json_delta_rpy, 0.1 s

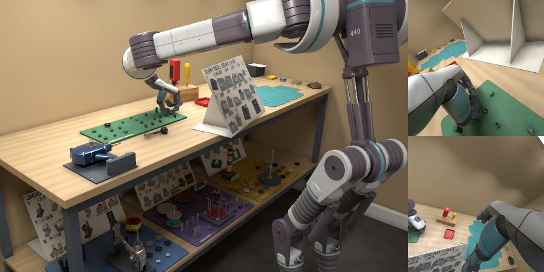R 597 67 567, 0 0 -100, 100 0 0, 119, tips 21 -14 152, 30 130 154, 6 130 155. L 685 362 17, -16 -4 -99, -9 100 -2, 0, tips 24 -46 134, 27 -68 137, 9 -54 93. Base. Camera -923 989 584, 83 -42 -37, -44 -90 3

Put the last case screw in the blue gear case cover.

{"left": {"middle": {"middle_x": 0.0, "middle_y": 1.0, "middle_z": -1.0}}}
